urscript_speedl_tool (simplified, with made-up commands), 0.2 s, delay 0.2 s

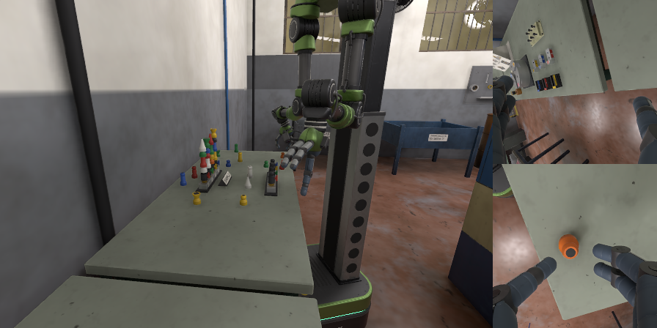R 251 384 1651, -14 99 3, -96 -14 24, 40, tips 0 -29 145, 12 28 146, -12 28 146. L 131 219 593, -41 70 -59, 40 72 57, 126, tips 0 75 145, 12 -74 147, -12 -74 147. Base. Camera 462, 0 29 96, 100 0 0

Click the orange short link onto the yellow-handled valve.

right: speedl(in_tool([-0.002, -0.002, 0.003, 0.00, 0.00, 0.00]), a=5)
right: rq_move(174)
right: set_thumb([0.000, 0.000, 0.000])
right: set_index([0.000, 0.000, 0.000])
right: set_middle([0.000, 0.000, 0.000])
left: speedl(in_tool([0.000, 0.000, 0.000, 0.00, 0.00, 0.00]), a=5)
left: rq_move(0)
left: set_thumb([0.000, 0.000, 0.000])
left: set_index([0.000, 0.000, 0.000])
left: set_middle([0.000, 0.000, 0.000])
set_base([0.000, 0.000, 0.00])
